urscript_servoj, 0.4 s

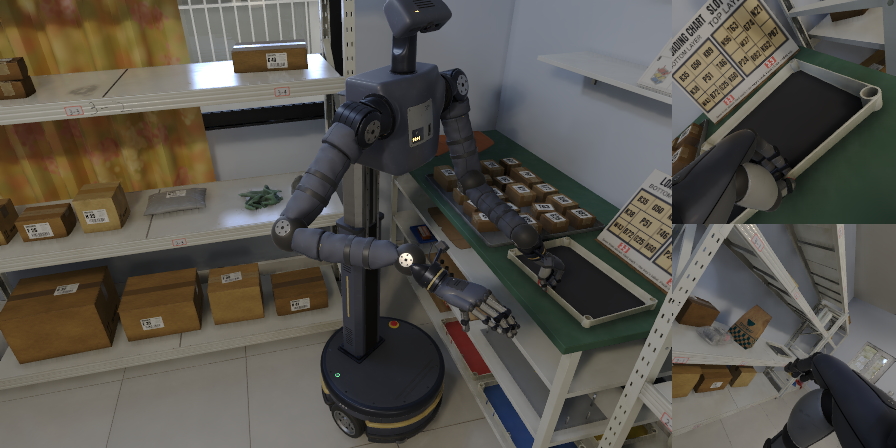R joints -8 50 -5 113 16 -28 37, 548 -352 236, 53 6 -84, 84 4 54, 96, tips 15 -12 123, 21 106 124, 4 106 125, -13 107 122, -28 104 102. L joints 18 4 -36 76 -23 -86 88, 525 145 21, 0 0 -100, -60 -80 0, 0, tips 15 -41 123, 20 -53 125, 4 -52 125, -12 -50 121, -27 -49 108. Torso joints 873. Base. Camera 806 -1077 940, -60 61 -52, 73 68 -4
servoj([-0.1373, 0.8775, -0.0887, 1.9660, 0.2762, -0.4926, 0.6446]) # right
rq_move(0) # right
set_thumb([0.015, -0.012, 0.123]) # right
set_index([0.021, 0.106, 0.124]) # right
set_middle([0.004, 0.106, 0.125]) # right
set_ring([-0.013, 0.107, 0.122]) # right
set_little([-0.028, 0.104, 0.102]) # right
servoj([0.3151, 0.0688, -0.6216, 1.3206, -0.4098, -1.5073, 1.5338]) # left
rq_move(255) # left
set_thumb([0.015, -0.041, 0.123]) # left
set_index([0.020, -0.053, 0.125]) # left
set_middle([0.004, -0.052, 0.125]) # left
set_ring([-0.012, -0.050, 0.121]) # left
set_little([-0.027, -0.049, 0.108]) # left
set_torso([0.873])
set_base([0.000, 0.000, 0.0000])

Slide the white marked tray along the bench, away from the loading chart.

servoj([0.2726, 0.0086, -0.6795, 1.3506, -0.4709, -1.5449, 1.5572]) # left
set_thumb([0.020, -0.075, 0.104]) # left
set_index([0.019, -0.033, 0.114]) # left
set_middle([0.005, -0.041, 0.119]) # left
set_ring([-0.011, -0.046, 0.119]) # left
